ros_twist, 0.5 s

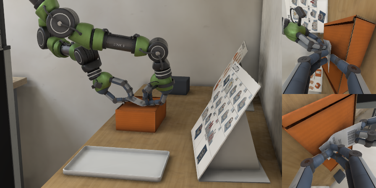R 607 -26 971, -43 44 -79, -80 22 56, 0, tips 0 2 142, 12 11 145, -12 6 147. L 514 -25 989, 89 -1 -45, -45 1 -89, 2, tips 0 9 146, 12 -9 147, -12 -10 146. Base. Camera 904 -1537 1367, -21 95 -23, 98 22 -1

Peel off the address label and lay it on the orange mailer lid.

right_twist: {linear: {x: 0.002, y: 0.000, z: 0.000}, angular: {x: 0.00, y: 0.00, z: 0.00}}
right_gripper: {position: 0.000}
right_thumb: {thumb_x: 0.000, thumb_y: 0.000, thumb_z: 0.000}
right_index: {index_x: 0.000, index_y: 0.000, index_z: 0.000}
right_middle: {middle_x: 0.000, middle_y: 0.000, middle_z: 0.000}
left_twist: {linear: {x: -0.052, y: 0.002, z: 0.011}, angular: {x: 0.00, y: 0.00, z: 0.00}}
left_gripper: {position: 0.016}
left_thumb: {thumb_x: 0.000, thumb_y: 0.018, thumb_z: -0.002}
left_index: {index_x: 0.000, index_y: -0.007, index_z: 0.001}
left_middle: {middle_x: 0.000, middle_y: -0.005, middle_z: 0.001}
cmd_vel: {linear: {x: 0.000, y: 0.000}, angular: {z: 0.000}}
